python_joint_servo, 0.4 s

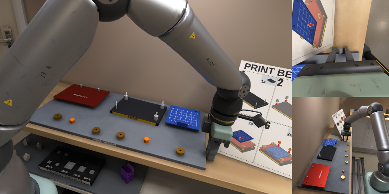R joints 60 33 3 93 -2 54 33, 329 -471 866, 0 0 -100, -100 -1 0, 28. Torso joints 423. Camera -142 -354 1261, 87 18 -46, 25 -96 9
arm.servo_j([1.055, 0.580, 0.051, 1.622, -0.039, 0.942, 0.567])
arm.gripper.move(0.028)
torso.move(0.423)

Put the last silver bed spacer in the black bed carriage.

arm.servo_j([1.056, 0.581, 0.051, 1.621, -0.039, 0.943, 0.567])
arm.gripper.move(0.000)
